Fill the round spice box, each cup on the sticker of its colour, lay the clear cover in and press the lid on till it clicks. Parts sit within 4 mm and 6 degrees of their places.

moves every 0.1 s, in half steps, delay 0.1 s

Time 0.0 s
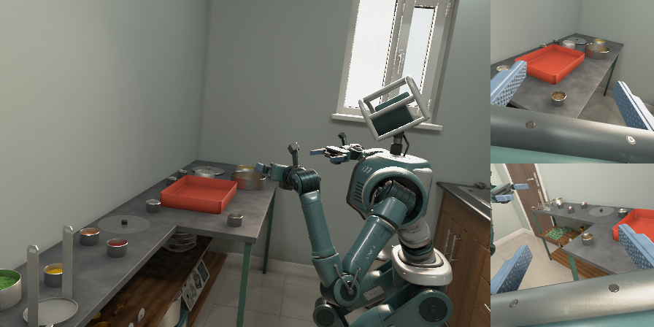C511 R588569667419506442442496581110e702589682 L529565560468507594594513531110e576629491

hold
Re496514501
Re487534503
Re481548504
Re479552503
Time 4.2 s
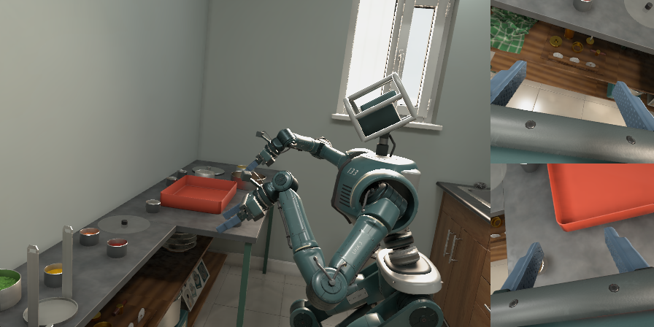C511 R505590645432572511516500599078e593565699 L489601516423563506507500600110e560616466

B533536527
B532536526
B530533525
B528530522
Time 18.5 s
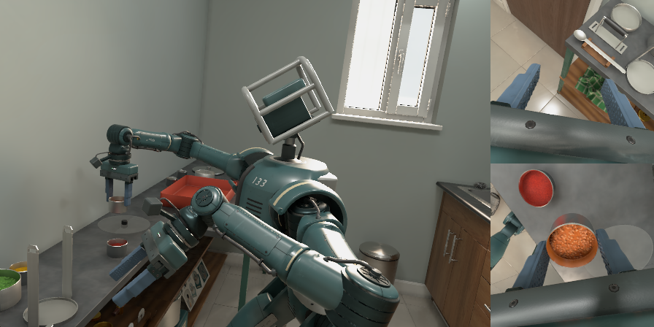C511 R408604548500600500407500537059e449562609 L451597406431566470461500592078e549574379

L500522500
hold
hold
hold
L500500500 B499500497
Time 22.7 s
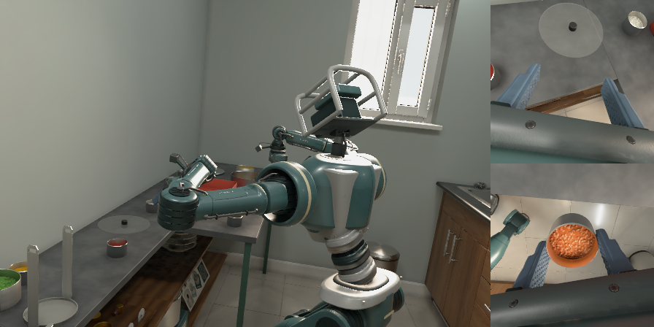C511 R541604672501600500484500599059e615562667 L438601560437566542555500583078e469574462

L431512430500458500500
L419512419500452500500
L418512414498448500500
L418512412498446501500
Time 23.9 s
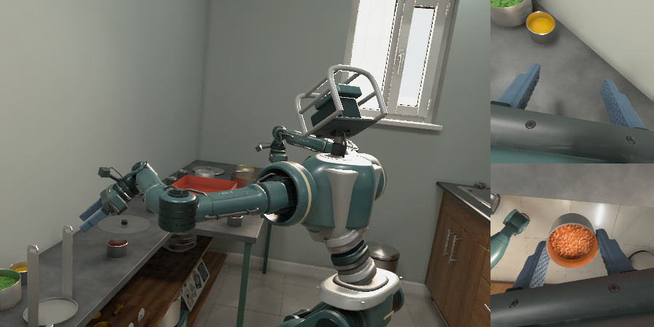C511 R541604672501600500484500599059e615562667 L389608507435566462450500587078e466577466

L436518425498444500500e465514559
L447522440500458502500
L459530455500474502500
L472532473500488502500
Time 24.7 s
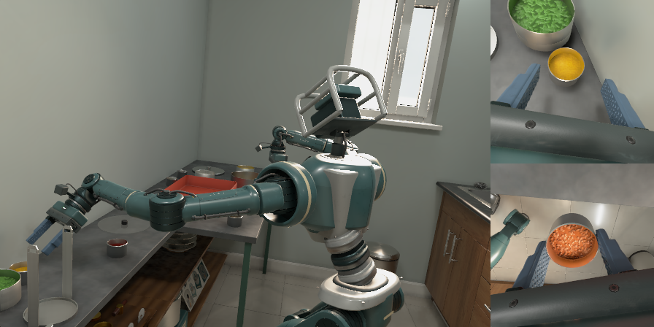C511 R541604672501600500484500599059e615562667 L373618489454565440421500561078e460582478

hold
L497500495500492500500
L493500488500482500500
L490500481500474500500
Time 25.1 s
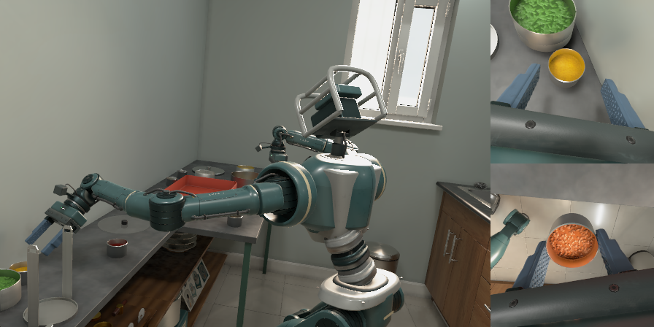C511 R541604672501600500484500599059e615562667 L373619488457565437417500556078e459582481

L489500477500470500500
L490500481500474500500
L495500486500482500500
hold
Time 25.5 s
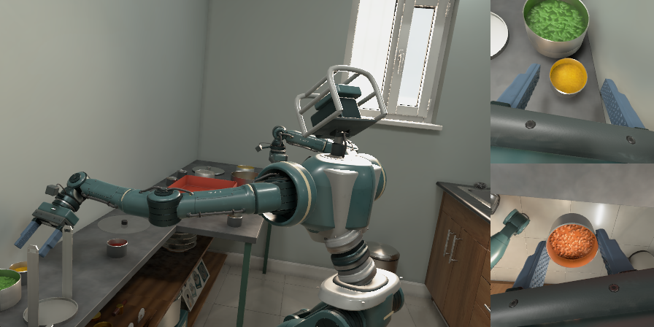C511 R541604672501600500484500599059e615562667 L371619484470566431408500540078e456583490

L499500498500498500500
hold
hold
L499514496498500500500
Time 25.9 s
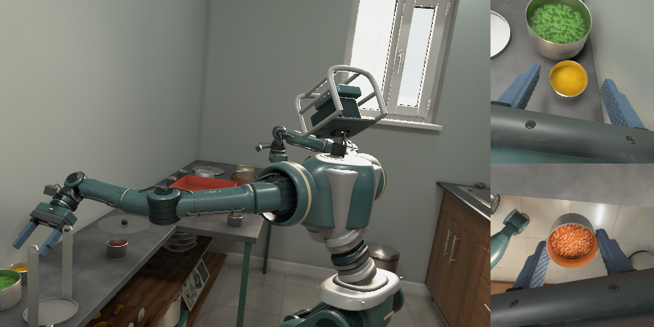C511 R541604672501600500484500599059e615562667 L371619483471566430408500539078e455583491

L497528489
L496540485500500502500
L494542484500500502497
L494538484
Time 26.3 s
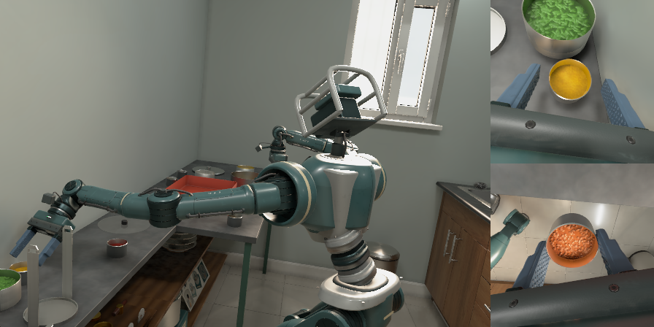C511 R541604672501600500484500599059e615562667 L370625481470565430408500539078e455584491

L495528488500500500477
L498516491
hold
hold
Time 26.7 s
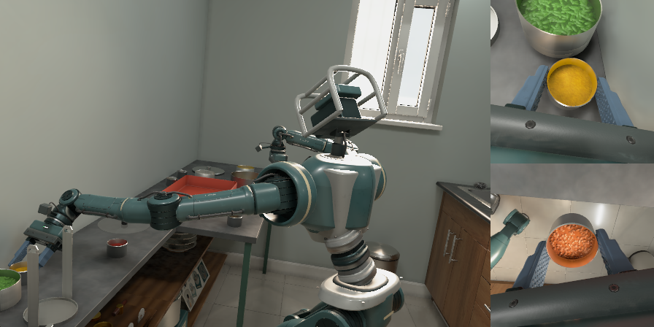C511 R541604672501600500484500599059e615562667 L369630479470565430408500539059e456587493

L500502502
L500502502500500500492
hold
L500500500
L500484500
L500462500500502500500
L498438501500512500500
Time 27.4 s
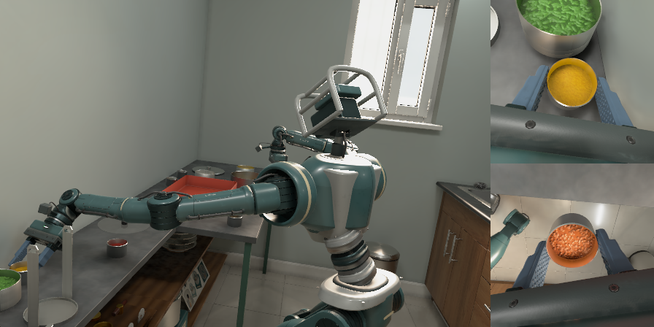C511 R541604672501600500484500599059e615562667 L369629479470565430408500539059e456586492

L497422503500522500500
L498410510500532500500
L504404519500540498500
L520418544500546498500
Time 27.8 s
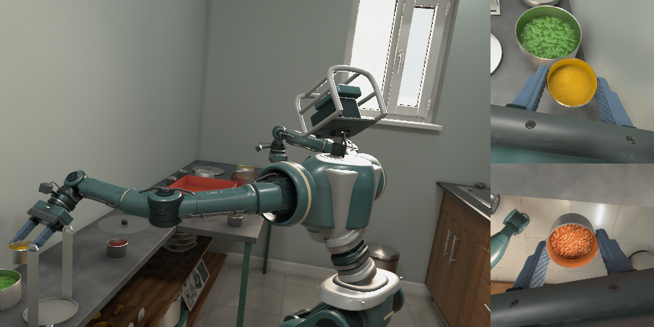C511 R541604672501600500484500599059e615562667 L369611480458565437417500556059e459579479

L537440567500548500500
L550468584500546500500
L556490590500542498500
L559502595502538499500
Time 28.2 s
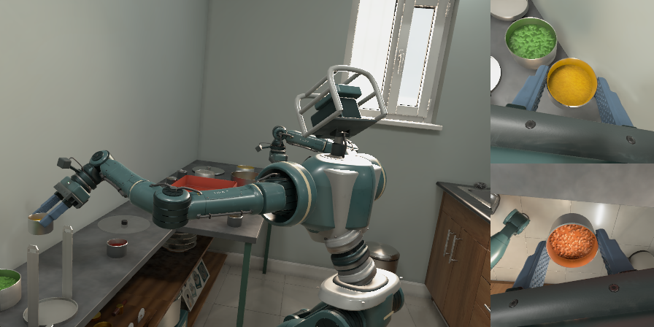C511 R541604672501600500484500599059e615562667 L376599492440564452438500578059e464576470

L559504595502536499500
L559502595500538500500
L559502595500542500500
L561504597502548499500
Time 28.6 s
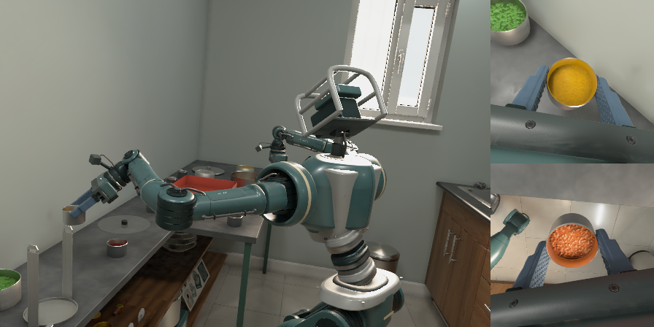C511 R541604672501600500484500599059e615562667 L390599515428564474466500594059e467575465

L562502600502556499500
L562500600500560498500
L563500598500560498500
L565502598502560499500
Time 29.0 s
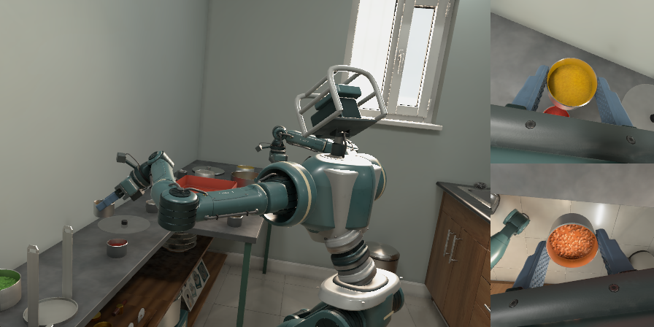C511 R541604672501600500484500599059e615562667 L402599533424565500501500600059e468575463

L562502593502560499500
L551502578502556499500
L539504559500546500500
L529510540500526500500
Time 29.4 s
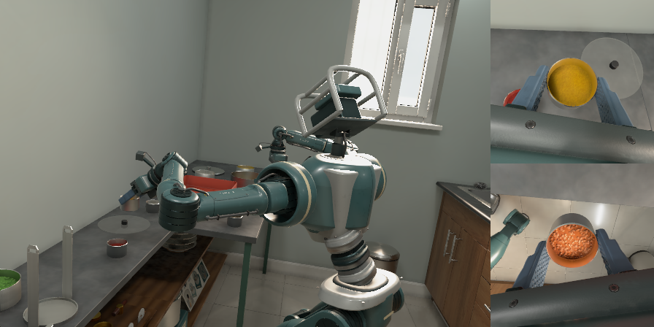C511 R541604672501600500484500599059e615562667 L416600554433565536547500588059e469574462

L522514530
L510510517
hold
hold
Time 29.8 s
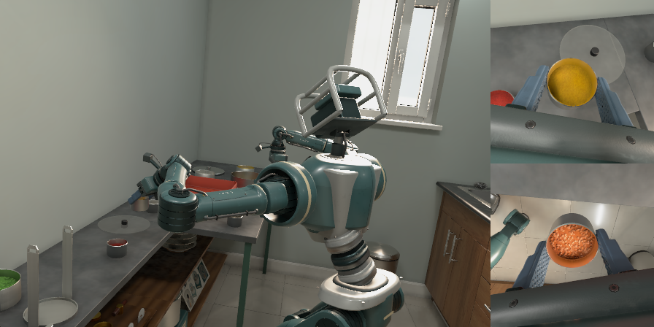C511 R541604672501600500484500599059e615562667 L419602559436565541553500585059e468575464

hold
L500500500
B500499500
B501495498
B502489496
B503483494
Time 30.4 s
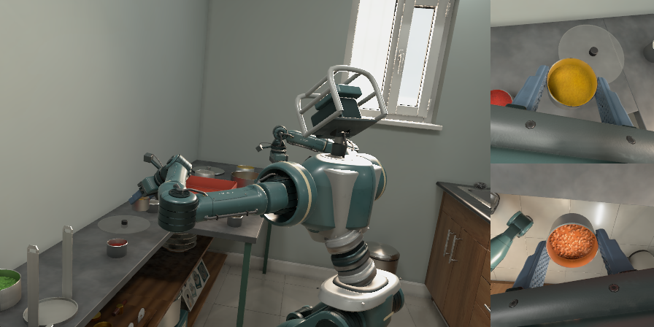C511 R542603673501600500485500599059e615562668 L420602561436565541553500585059e468575464

B504479492
B505474491
B505470489
B506467488
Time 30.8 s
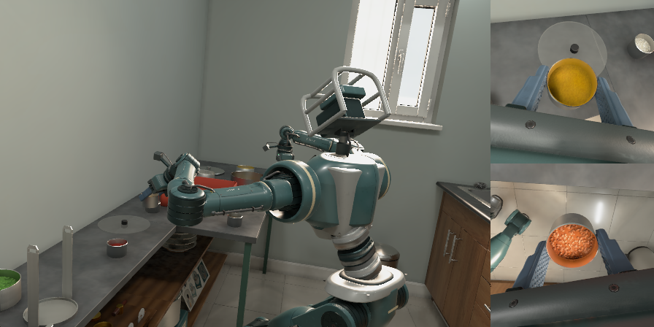C511 R553604684501600500488500599059e626562677 L428602575437565542556500583059e473575478

B506465487
B506463487
B506463487
B506464487
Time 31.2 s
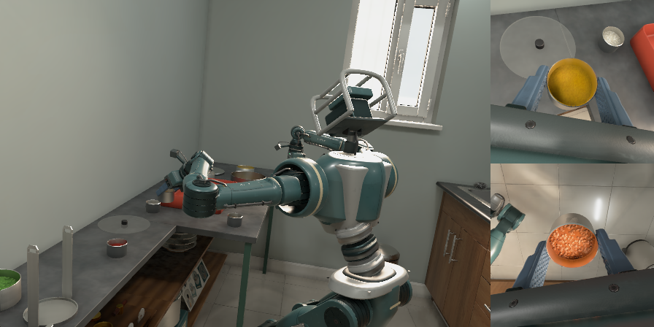C511 R568604698500600500492500600059e641562688 L439602594439565545559500581059e480575495

B506466487
B506468488
B505472490
B504476491
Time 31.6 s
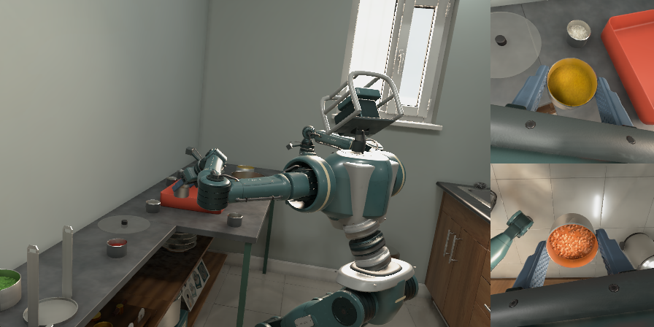C511 R580604708500600500495500600059e651562695 L448602609440565547562500579059e485575507

B504480493
B503485495
B502491497
B501496498
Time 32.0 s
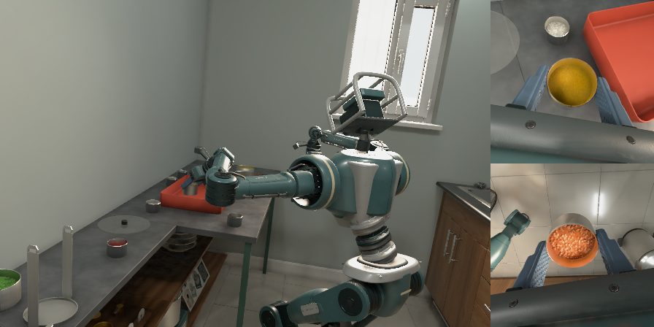C511 R588604715500600500497500600059e660562701 L454602618441565548563500578059e489575517

B505498498
B512496495
B522492490
B531487486
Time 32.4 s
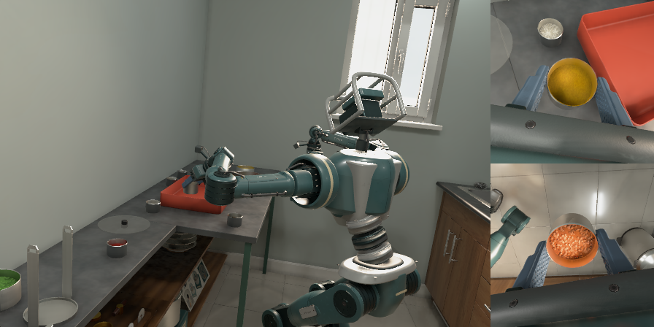C511 R589603720501600500498500600059e661562705 L453602625442565549564500576059e487575524

B539484483
B546481479
B551478476
L500500500 B556476474
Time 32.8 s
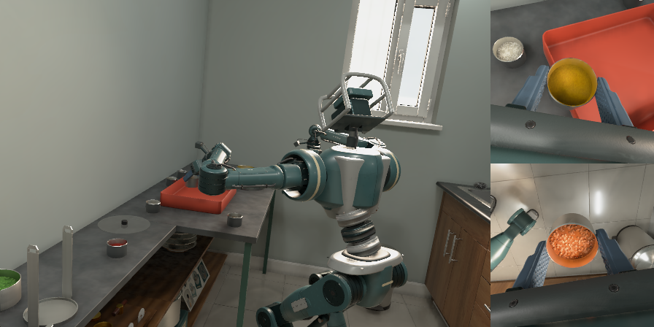C511 R592603738501600500503500600059e663562717 L451602650445565552568500573059e481575543

B560475473
B563474472
B564473471
B563473471
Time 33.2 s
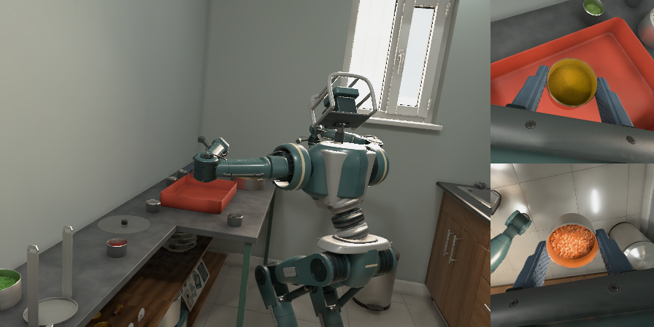C511 R599604770501600500513500599059e668562745 L450602696450565557575500566059e470575591

B562474472
B559475473
B555477475
B549480477
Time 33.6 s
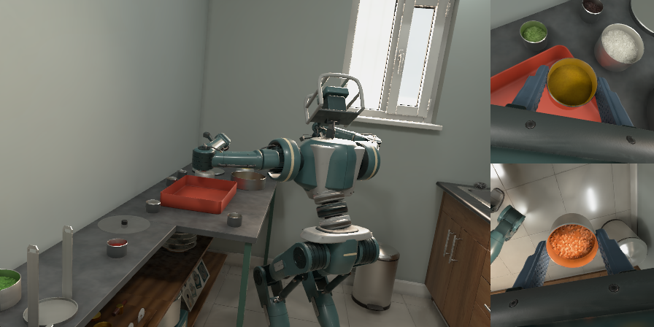C511 R608604798500600499521500598059e675562767 L454602736455565561580500560059e465575630

B543482480
B537485483
B529488487
B520492491
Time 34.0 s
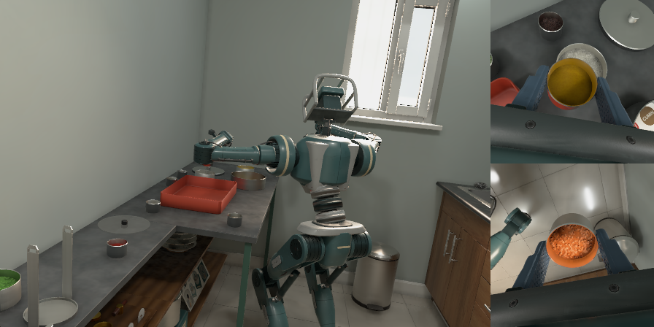C511 R615604815500600499526501597059e680562781 L458602762458565563583500556059e463575655

B511496495
hold
hold
hold
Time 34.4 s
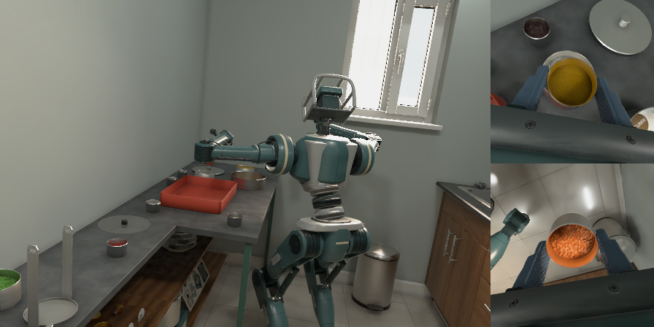C511 R616604818500600500527500596059e681562783 L458602765458565563583500555059e463575659

hold
hold
hold
L517500504500508500500
L541502510500518500500
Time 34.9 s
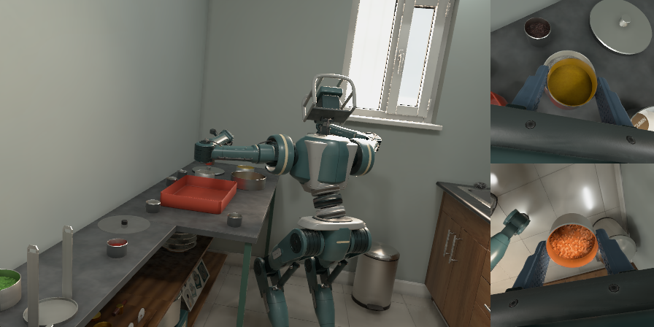C511 R616604818500600500527500596059e681562783 L459602766460565564585500553059e463575658

L566504516500530500500
L584504520500538500500
L597506524500544498500
L602506523500546498500
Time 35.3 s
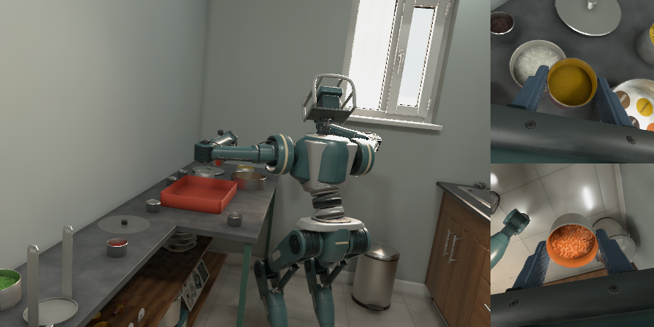C511 R616604818500600500527500596059e681562783 L474603769474565571594500534059e462576660

L606506522502548500500
L606506522502550500500
L600508520500552498500
L590510518500552498500
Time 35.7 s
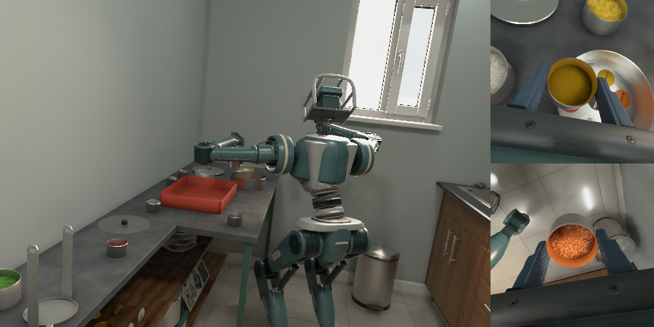C511 R616604818500600500527500596059e681562783 L496604774502565576600500498059e462578665

L575512514500540500500
L559516510500526500500e497508528
L544520506500514500500
L528518505
